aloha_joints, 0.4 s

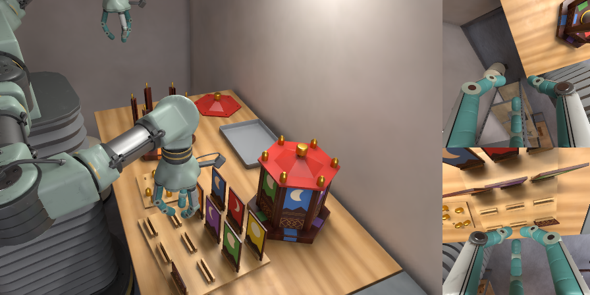R joints 86 99 -80 116 -125 116 -67, 291 -530 150, 0 1 -100, -70 -71 -1, 17, tips 0 -16 147, 14 8 147, -15 8 147. L joints 114 45 -93 106 -111 122 -69, 450 220 283, 0 0 -100, 0 -100 0, 43, tips 0 30 147, 25 -15 147, -25 -15 147. Torso joints 352. Base. Camera 60 -1008 713, 46 66 -60, 83 -55 4
[1.995, 0.778, -1.627, 1.859, -1.943, 2.123, -1.203, 0.31, 0.000, 0.030, 0.147, 0.025, -0.015, 0.147, -0.025, -0.015, 0.147, 1.502, 1.725, -1.404, 2.018, -2.189, 2.024, -1.169, 0.12, 0.000, -0.016, 0.147, 0.014, 0.008, 0.147, -0.015, 0.008, 0.147, 0.352, 0.000, 0.000, 0.000]

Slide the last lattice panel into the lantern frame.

[1.994, 0.778, -1.629, 1.856, -1.944, 2.123, -1.205, 0.31, 0.000, 0.030, 0.147, 0.026, -0.015, 0.147, -0.026, -0.015, 0.147, 1.490, 1.868, -1.529, 1.840, -2.141, 1.843, -1.585, 0.12, 0.000, -0.017, 0.147, 0.014, 0.008, 0.147, -0.015, 0.009, 0.147, 0.352, 0.000, 0.000, 0.000]
